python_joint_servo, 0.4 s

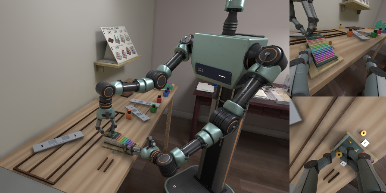R joints 51 -7 45 -5 -96 -165, 655 -171 69, 0 -1 -100, -99 17 0, 7, tips 0 -12 146, 12 12 147, -12 12 146. L joints 30 -6 40 73 -84 -19, 532 -55 33, -5 -98 -21, -100 5 0, 126, tips 0 75 145, 12 -74 147, -12 -74 146. Torso joints 731. Base. Camera 957 594 615, -52 -76 -39, -83 55 5
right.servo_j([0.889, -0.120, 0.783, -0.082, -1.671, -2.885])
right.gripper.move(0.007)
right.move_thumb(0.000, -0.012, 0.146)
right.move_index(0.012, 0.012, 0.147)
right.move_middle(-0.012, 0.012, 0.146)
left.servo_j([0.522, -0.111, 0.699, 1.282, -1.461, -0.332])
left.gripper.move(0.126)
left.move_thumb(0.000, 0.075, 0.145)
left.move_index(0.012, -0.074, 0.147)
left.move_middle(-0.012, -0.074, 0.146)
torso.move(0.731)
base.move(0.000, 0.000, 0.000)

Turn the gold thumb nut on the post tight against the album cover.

right.servo_j([0.890, -0.117, 0.781, -0.077, -1.674, -2.156])
right.gripper.move(0.000)
right.move_thumb(0.000, -0.001, 0.140)
right.move_index(0.012, 0.002, 0.143)
right.move_middle(-0.012, 0.003, 0.143)
left.move_index(0.012, -0.073, 0.147)
left.move_middle(-0.012, -0.074, 0.147)
base.move(0.000, 0.000, 0.001)
